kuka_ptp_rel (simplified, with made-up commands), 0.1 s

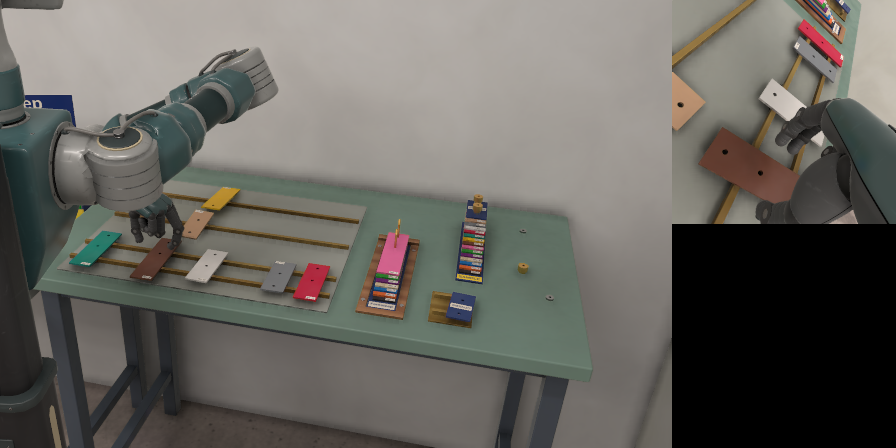R joints 100 26 -119 123 -86 101 15, 359 -116 50, 0 0 -100, -17 -99 0, 55, tips 15 12 125, 23 81 126, 7 81 126, -10 40 66, -21 39 59. Torso joints 682. Base. Camera -862 -474 768, 88 0 -48, 2 -100 4

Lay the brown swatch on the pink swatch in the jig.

PTP_REL {A1 -0.76, A2 -0.17, A3 -0.47, A4 -0.26, A5 -0.82, A6 -0.41, A7 0.21}
GRIP(54.6)
